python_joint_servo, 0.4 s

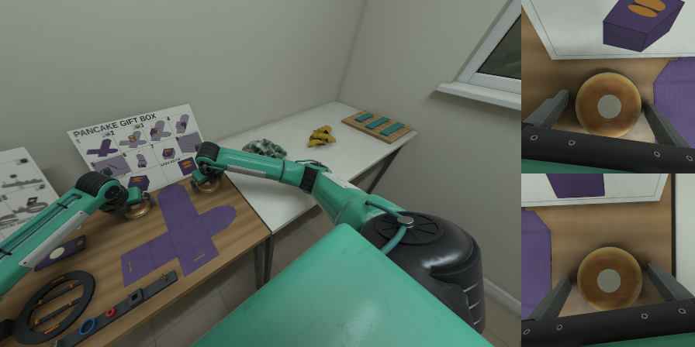R joints 55 32 -58 96 -133 88 42, 674 -160 21, 35 6 -93, 15 -99 0, 110. L joints 66 27 -71 86 54 -79 -137, 716 113 19, 35 -8 -93, -20 -98 0, 110. Torso joints 575. Base. Camera 124 -48 571, 59 -42 -69, -58 -82 0
right.servo_j([0.954, 0.557, -1.005, 1.679, -2.324, 1.529, 0.733])
right.gripper.move(0.110)
left.servo_j([1.150, 0.476, -1.246, 1.494, 0.940, -1.375, -2.393])
left.gripper.move(0.110)
torso.move(0.575)
base.move(0.000, 0.000, 0.000)

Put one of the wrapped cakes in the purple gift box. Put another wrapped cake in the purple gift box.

right.servo_j([0.952, 0.557, -1.007, 1.676, -2.327, 1.523, 0.731])
left.servo_j([1.149, 0.477, -1.247, 1.494, 0.938, -1.373, -2.392])
